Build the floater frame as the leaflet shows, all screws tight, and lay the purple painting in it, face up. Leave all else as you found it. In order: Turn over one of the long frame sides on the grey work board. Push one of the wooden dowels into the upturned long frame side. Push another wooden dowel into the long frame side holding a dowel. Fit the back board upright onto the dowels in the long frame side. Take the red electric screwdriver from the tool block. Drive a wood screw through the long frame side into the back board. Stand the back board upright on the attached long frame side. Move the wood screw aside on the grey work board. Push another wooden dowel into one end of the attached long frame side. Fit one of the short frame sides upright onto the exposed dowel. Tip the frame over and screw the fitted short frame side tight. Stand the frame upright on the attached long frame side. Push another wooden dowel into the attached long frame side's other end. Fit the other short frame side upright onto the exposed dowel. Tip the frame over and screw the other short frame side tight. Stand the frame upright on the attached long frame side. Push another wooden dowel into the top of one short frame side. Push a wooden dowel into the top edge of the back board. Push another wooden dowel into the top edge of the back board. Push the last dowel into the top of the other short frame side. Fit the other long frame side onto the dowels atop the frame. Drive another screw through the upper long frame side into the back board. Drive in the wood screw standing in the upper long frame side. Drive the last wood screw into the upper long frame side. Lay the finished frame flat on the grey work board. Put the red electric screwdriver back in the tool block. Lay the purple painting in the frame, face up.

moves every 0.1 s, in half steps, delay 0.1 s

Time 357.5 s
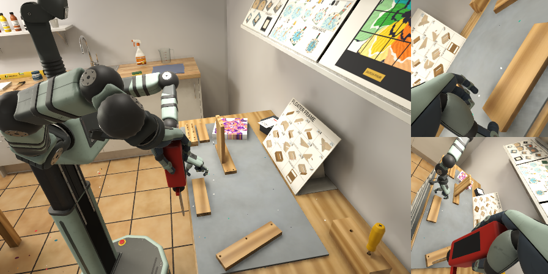C531 R473582366505600505545493589031t493517601i520556605m504565606r487561601e399547369 L478684474500600500400500504038t513495595i513427596m505463563r492466555e452590525

L506510511500472500500
L502508508500480500500
L500502504
hold
hold
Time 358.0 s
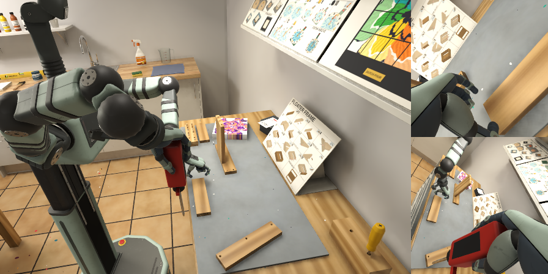C531 R473582366505600505545494589031t493517601i520556605m504565606r487561601e399547369 L480687476500600500401500486038t513495595i513427596m505463563r492466555e452593519

L495506503t500502503i500497503
L492514502499500498500t500503504i500496504
L489524501t500503504
L491528500
L494526501
L496522502
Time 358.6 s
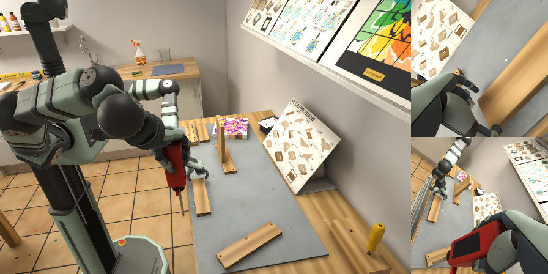C531 R473582366505600505545493589031t493517601i520556605m504565606r487561601e399547369 L479691475500600500401500486043t513499599i512423600m505463563r492466555e453596517

L497516504
Rt519548478i497475488m500478491r502493498 L497510504
hold
hold
Ri498473487m499479492
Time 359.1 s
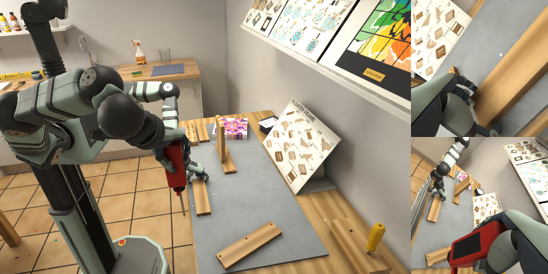C531 R473582366505600505545494589031t491517600i518556604m505565605r486562601e399547369 L478695476500600500401500486043t513499599i512423600m505463563r492466555e452599517

hold
Rt524547479i498475488 Lt500498498i500502498
Ri496479490 L499502503t500495494i500505494
L499504503i500505494e500510504
L496504502t500496495i500505494
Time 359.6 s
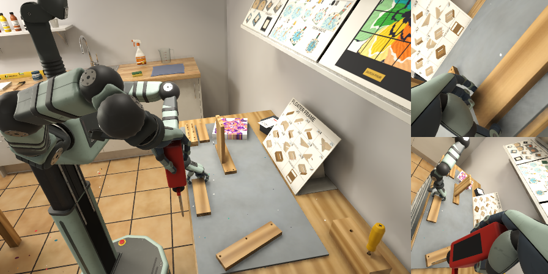C531 R473582366505600505545493589029t490518600i521554604m506564605r487562601e399547369 L479695476500600500401500486039t513496597i513425598m505463563r492466555e452599517

Lt500499502i500502501
Lt500496503i501505502m500500498r500500499
Rt525547479i496478490 Lt500492503i501509502m500500497r500500497
L496500502t500491501i501510500
Lt501491499i501510499m500500497
